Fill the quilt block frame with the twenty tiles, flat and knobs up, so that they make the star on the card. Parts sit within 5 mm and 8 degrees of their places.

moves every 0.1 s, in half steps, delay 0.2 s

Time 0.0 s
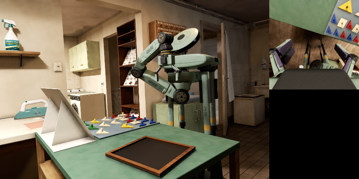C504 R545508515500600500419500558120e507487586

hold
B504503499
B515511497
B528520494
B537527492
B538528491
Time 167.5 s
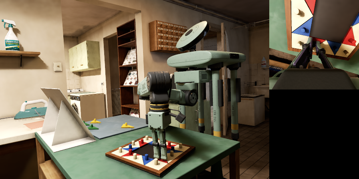C504 R518567404500600500549500587009e515520494

hold
hold
hold
hold
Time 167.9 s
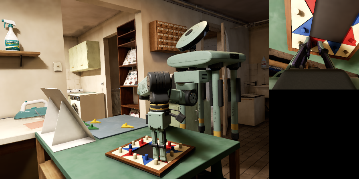C504 R518567404500600500549500587024e515520494

R500498500
R502482501
R501466503
R497464509
R492472521
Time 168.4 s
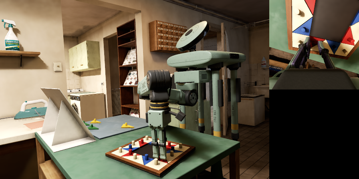C504 R518564405501600500549500587024e515520494

R484480543
R478488564
R469492591500500500500
R465496606
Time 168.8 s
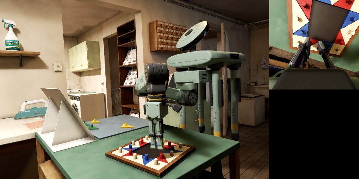C504 R516559411500600500549500587024e513517498

R461498616
R463500618e458486619
R460500620e468482620
R461500618
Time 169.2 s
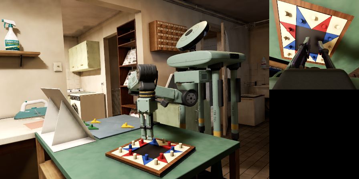C504 R508558434500600499549501587024e501516519

R463502617
R463502617
R460500620
R461500616
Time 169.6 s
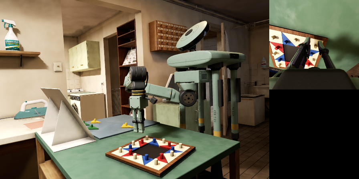C504 R501558458500600499549501587024e495514544

R461500616e520490614
R460500620e532480616
R460498620e536490611
R461500616
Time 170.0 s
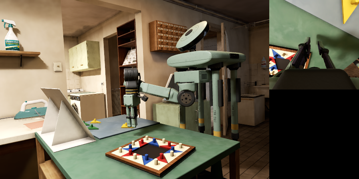C504 R491558486500600499549501587024e499513575

R464504610
R468508597e541500579
R476510576e541484562
R482512555e531488543
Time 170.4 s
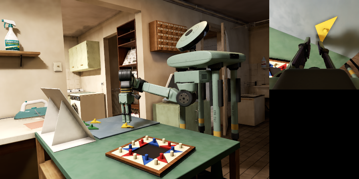C504 R485558507500600499549501587024e505515592

R490508526e514496520
hold
R500500500
hold
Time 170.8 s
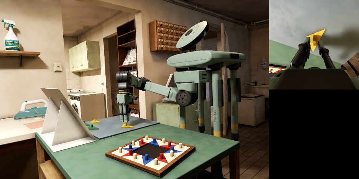C504 R482560517500600499549500587024e511514601

hold
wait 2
R502514501
R502526501
R502528501
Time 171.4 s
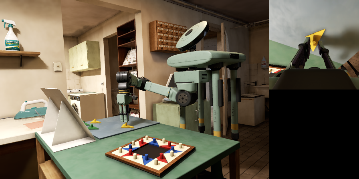C504 R482560517500600500549500587024e511513601

R500522500
R500512500
hold
hold
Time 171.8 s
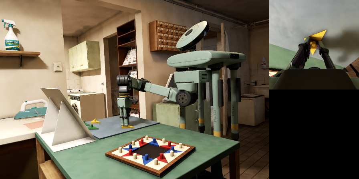C504 R482566517500600500549500587024e511516602

R500500500500500500476
hold
hold
hold
hold
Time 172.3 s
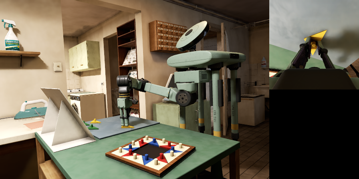C504 R482566517500600500549500587011e511516602

hold
hold
hold
R500496500
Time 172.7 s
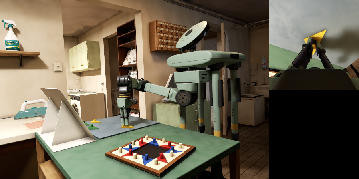C504 R482566517500600500549500587009e511516602

R500480500
R500464500
R503460491500498500500
R509468480500496500500
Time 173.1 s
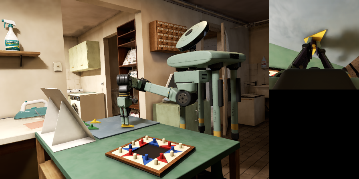C504 R482563517500600500549500587009e511515602

R518480458500496500500
R526488435500494500500
R535494411500494500500
R541496394500494500500
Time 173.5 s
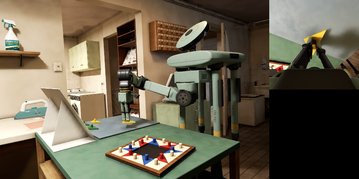C504 R485557510500600500547500588009e509512598

R544498386500494500500
R547500385498494499500
R547502385498494499500
R544500386497494501500
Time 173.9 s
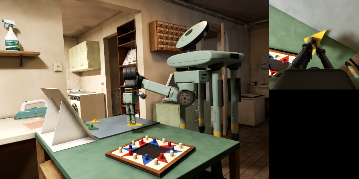C504 R494557488500600501543499590009e502508580

R544500386497494501500
R547500383497494501500
R546500387500494500500
R547500385498494499500
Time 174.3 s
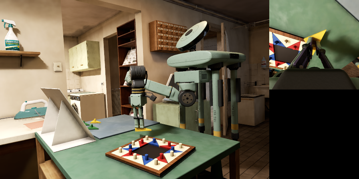C504 R503557463500600500539500592009e498506556

R542504392497494501500
R539508401497494501500
R530510426497494501500
R519512447
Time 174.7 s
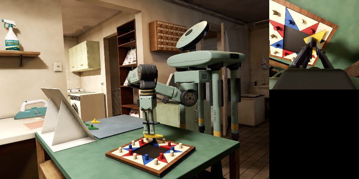C504 R512557440500600501535499594009e500506532

R508508473498498499500
R501502492500498500500
R500500500
hold
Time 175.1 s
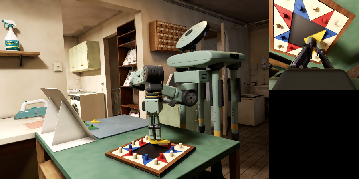C504 R516559430500600500532500595009e503508519

hold
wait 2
R500510500500502500500
R500520500500504500500
R498526499
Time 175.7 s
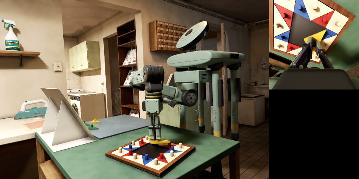C504 R516559431500600500532500595009e503507520

R498524499
R500520500
R501516503
R501512503
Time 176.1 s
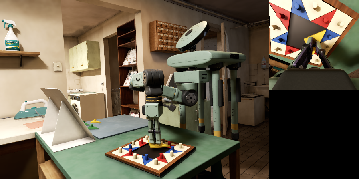C504 R516564430500600500533500594009e503509520

R501508503
R502504501
hold
hold
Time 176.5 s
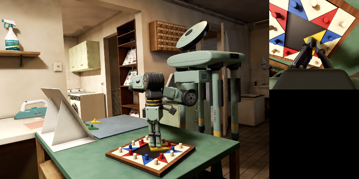C504 R516566431500600500533500594009e502511520

R500500500500502500515
hold
hold
hold
